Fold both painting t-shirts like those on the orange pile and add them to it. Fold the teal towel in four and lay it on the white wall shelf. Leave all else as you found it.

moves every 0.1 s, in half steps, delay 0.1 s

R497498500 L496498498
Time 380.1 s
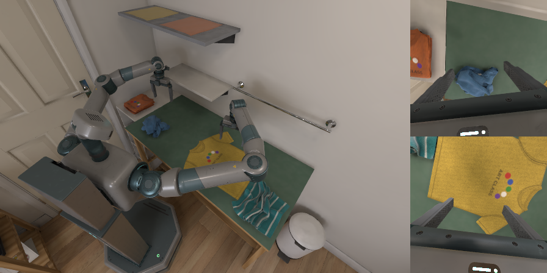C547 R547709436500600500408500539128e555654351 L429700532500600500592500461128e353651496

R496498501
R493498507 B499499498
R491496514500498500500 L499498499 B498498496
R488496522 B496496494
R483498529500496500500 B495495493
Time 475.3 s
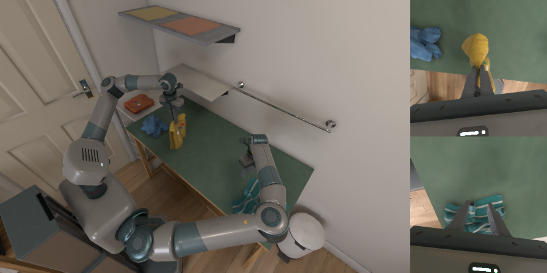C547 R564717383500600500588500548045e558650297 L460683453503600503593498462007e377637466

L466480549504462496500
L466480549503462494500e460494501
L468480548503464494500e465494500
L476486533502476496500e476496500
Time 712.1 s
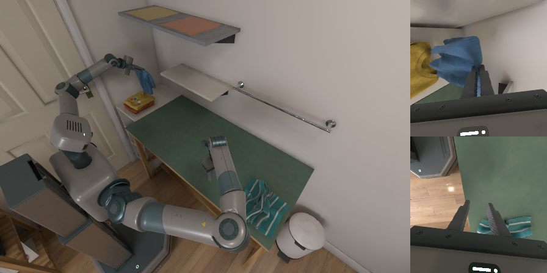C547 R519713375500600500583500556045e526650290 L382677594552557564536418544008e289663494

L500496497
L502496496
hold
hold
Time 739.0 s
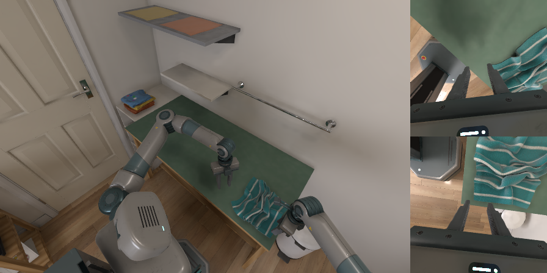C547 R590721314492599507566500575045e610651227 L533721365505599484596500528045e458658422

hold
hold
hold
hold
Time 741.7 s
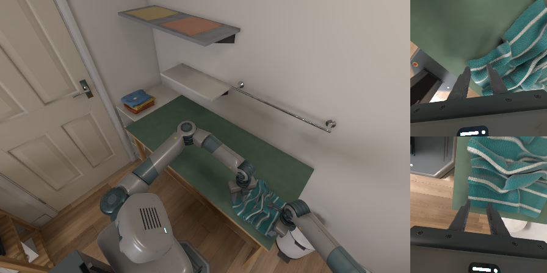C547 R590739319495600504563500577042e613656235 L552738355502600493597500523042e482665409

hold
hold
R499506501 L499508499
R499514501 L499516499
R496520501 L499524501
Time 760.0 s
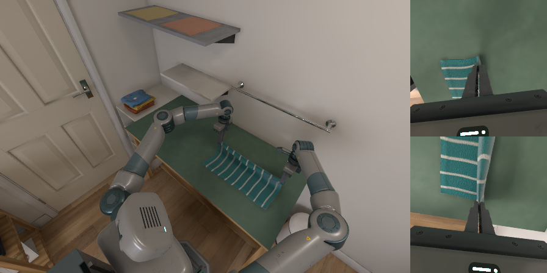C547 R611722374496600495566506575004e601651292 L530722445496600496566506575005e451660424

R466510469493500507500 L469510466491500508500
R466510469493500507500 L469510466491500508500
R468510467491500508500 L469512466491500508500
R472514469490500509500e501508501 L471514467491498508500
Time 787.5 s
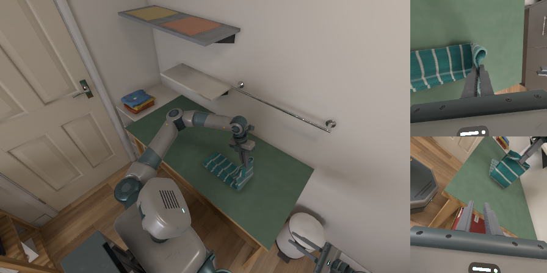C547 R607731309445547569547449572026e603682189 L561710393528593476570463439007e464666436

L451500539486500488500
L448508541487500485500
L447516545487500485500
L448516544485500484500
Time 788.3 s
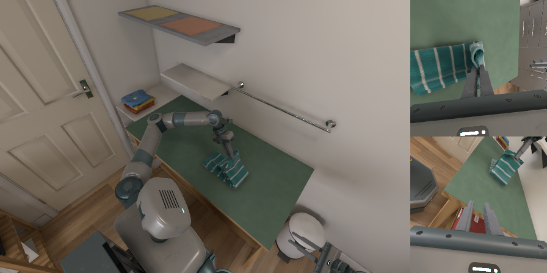C547 R607730309445547569547449572026e603682189 L544714408543582462562443446007e434682443

L456536535487500485500e428544498
L459536535487500485500e428542495
L459536535487500485500
L459538535488500484500
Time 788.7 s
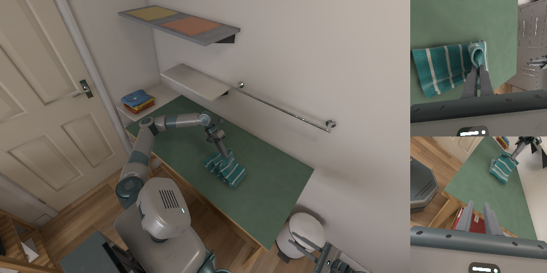C547 R607730309445547569547449572026e603682189 L537721414550575456556433451007e420690442

L457542533489500485500
L460546533489500488500
L462550532491500490500
L465550529491500490500
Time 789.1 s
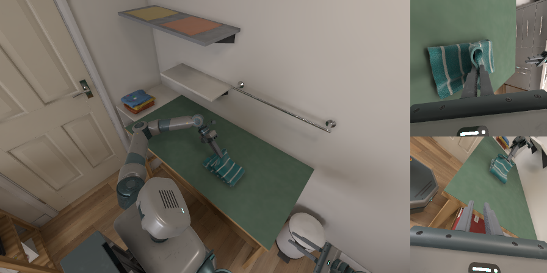C547 R607730309445547569547449572026e603682189 L530729420555568451551426456007e410697440

L475534520
L485516511496500496500
hold
hold
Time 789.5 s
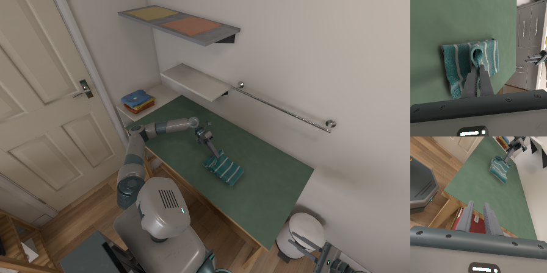C547 R607730309445547569547449572026e603682189 L527733423558564449548423458007e406700438

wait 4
L494502503499500499500
L490508507496500496500
L487512509495500494500
L485512511495500491500
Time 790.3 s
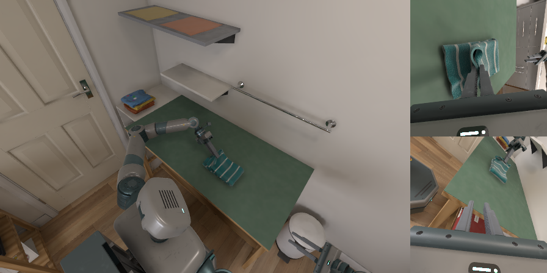C547 R607731309445547569547449572026e603682189 L527734423558563449547422458007e405701438

L484510512496500493500
L484512512495500494500
L487512509495500494500
L490514507
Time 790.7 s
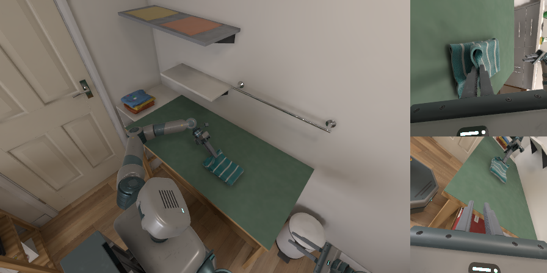C547 R607730309445547569547449572026e603682189 L524737425561559447544419461007e402704436

L491514505496500496500
L491512505496500496500
L491514505496500496500
L491512505496500496500
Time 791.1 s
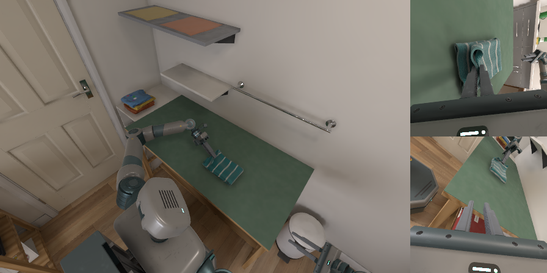C547 R607731309445547569547449572026e603682189 L523739426562556445542417463007e400706436

L493508504
hold
L497500500
hold
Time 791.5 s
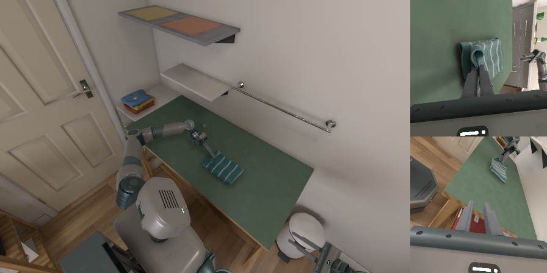C547 R607730309445547569547449572026e603682189 L522741427563555445541416464007e400707435

hold
L497498500500500500503
L497496500500500500510
L497492500
L500490497499500499507
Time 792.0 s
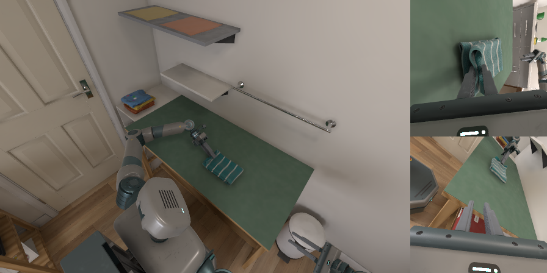C547 R607730309445547569547449572026e603682189 L522741427563555445541416464017e400706435

L502490496
L502492496
hold
L499494499
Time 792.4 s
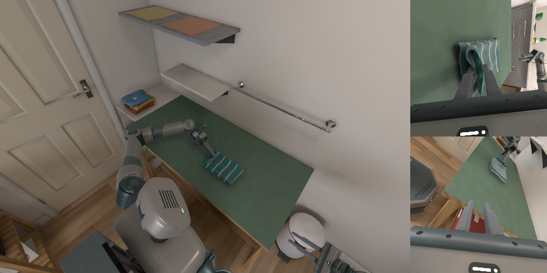C547 R607730309445547569547449572026e603682189 L522739427563554444541416464024e400706435

L494496503
L488496508
L479496516e493490501
L475496520
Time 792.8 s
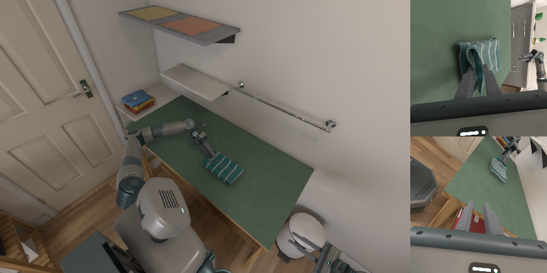C547 R607731309445547569547449572026e603682189 L521739428563554444541416464024e399706435

L470496524
L470498524
L467498527
L466498528
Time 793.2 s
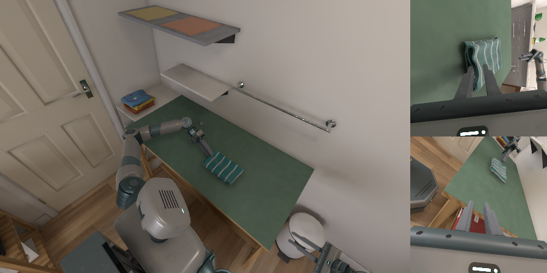C547 R607730309445547569547449572026e603682189 L516739432563554444541416464024e396704435

L466498528
L466496525501500501500
L466490528503500503500
L466482528507500507500
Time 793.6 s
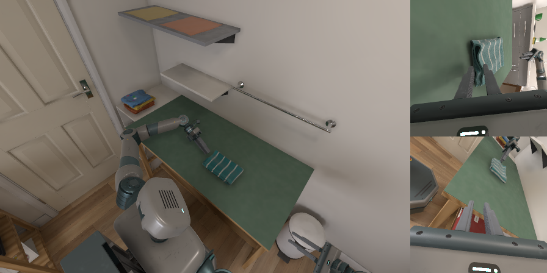C547 R607730309445547569547449572026e603682189 L511738437563555445541416464024e393703434

L470468524511500512500
L478458517515500516500
L488464508514500512500
hold
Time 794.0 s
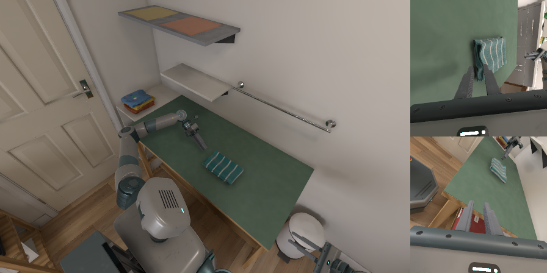C547 R607730309445547569547449572026e603682189 L507732441558563449548423458024e393698435

hold
L497498500
hold
L502498496501500501505
L516498482508500509500
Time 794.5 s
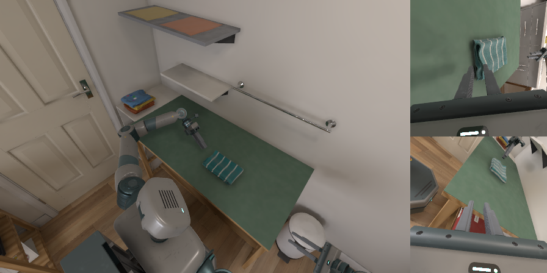C547 R607730309445547569547449572026e603682189 L506732441558564450548423457024e393698435

L534496466515500519509e539480516
L548494454521500524500e558472523
L552494450524500527505e571470525
L552494450524500527500e578472524
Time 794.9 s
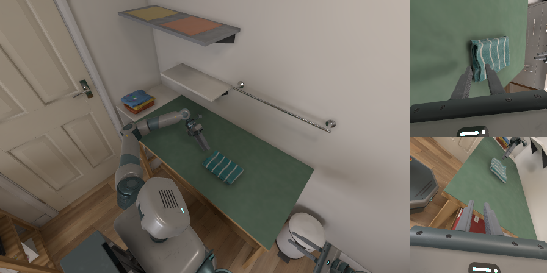C547 R607730309445547569547449572026e603682189 L512732436550574456556433451040e401694438

L551494452524500527505e585468523
L551492452524500527500
L551494452524500527503
L555496448524500527500
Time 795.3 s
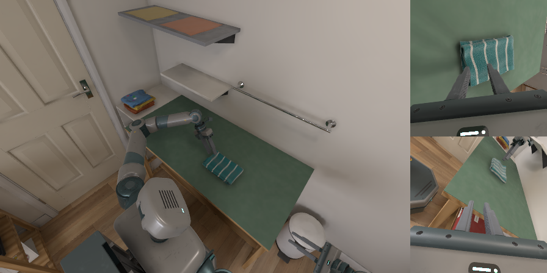C547 R607730309445547569547449572026e603682189 L522731427537587468565451442048e416688442

L558500445524500527500
L561502442524500527500
L562502441524500527505
L562502441524500527500
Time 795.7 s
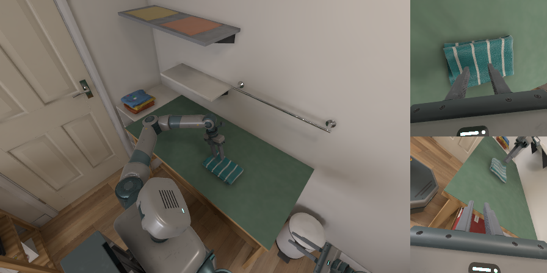C547 R607731309445547569547449572026e603682189 L532731418522596481572471437053e438682442

L562500441524500527500
L561500442523500525500
L560502444523500525500
L554516449521500524500
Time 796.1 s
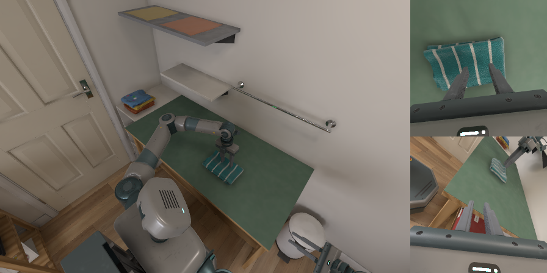C547 R607731309445547569547449572026e603682189 L543731407506600495575492434053e463676437

L548530454519500521503
L542542460516500518500
L537544464516500515500e586500455
L524544476e561506466
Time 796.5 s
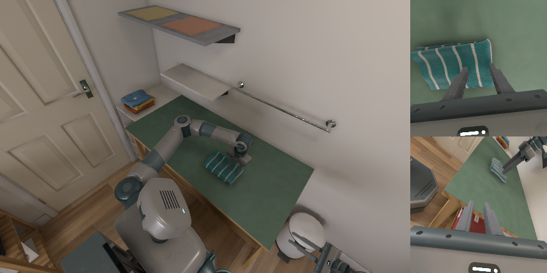C547 R607731309445547569547449572026e603682189 L552737400492600506575510434056e481675429

L512542486e531518483
L501536499e507522496
L497528500e504522499
L497522500500500500500e506518497
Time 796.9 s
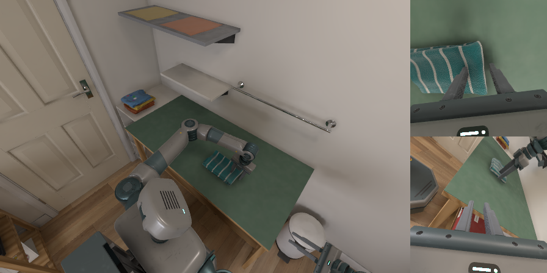C547 R607731309445547569547449572026e603682189 L555744397489599510574514435056e485678427

L499512499e503512497
L497510500e504510499
Le501502499
hold
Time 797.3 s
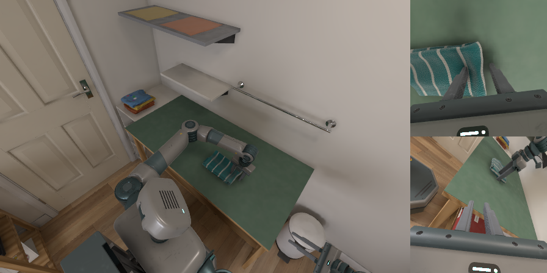C547 R607731309445547569547449572026e603681189 L555746397489599510574515435056e485678427

hold
hold
L496504501500500500494
L493504504501500501488
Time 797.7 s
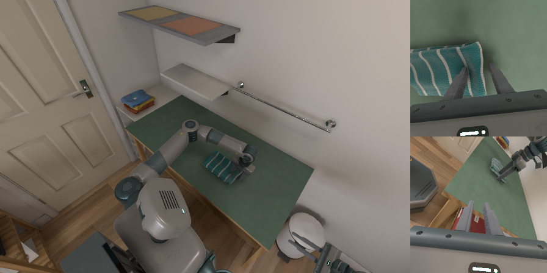C547 R607731309445547569547449572026e603682189 L555746397488599510574516435054e485678427

L493504504
L493504504501502501494
L491504505503500503500
L491504505503500503493
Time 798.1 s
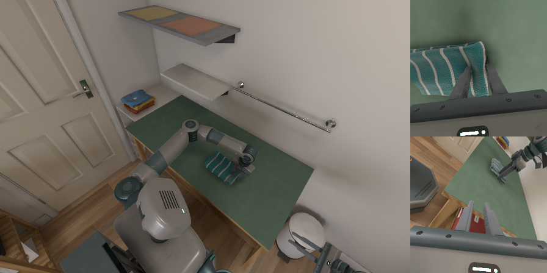C547 R607731309445547569547449572026e603682189 L554746398487598512574518435038e486677426

L490504507504500504500
L491506505503500503495
L491506505503500506500
L491506505501500504493e504488496
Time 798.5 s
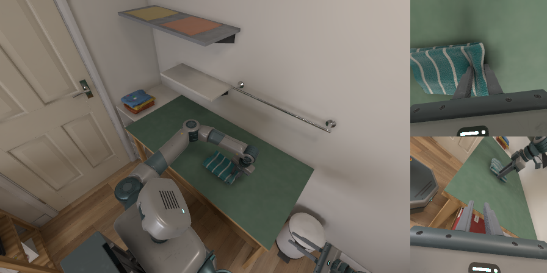C547 R607731309445547569547449572026e603682189 L553746399484598515573521436029e487677426

L490504507503500503500e503486497
L491504505501500501494e501492499
L490504507501500501500e499504501
L490506507500500500493e497508503
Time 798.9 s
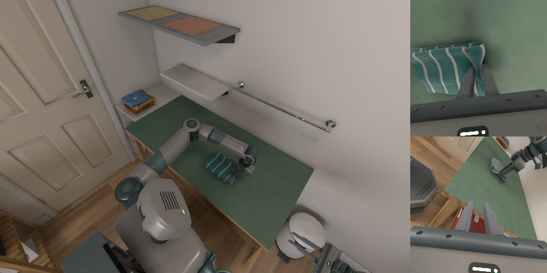C547 R607730309445547569547449572026e603682189 L552745400482597516573524436019e487674425

L490504507e497508503
L490506507500500500493e499502501
L490504507499500501493e499504501
L490504507499500501494
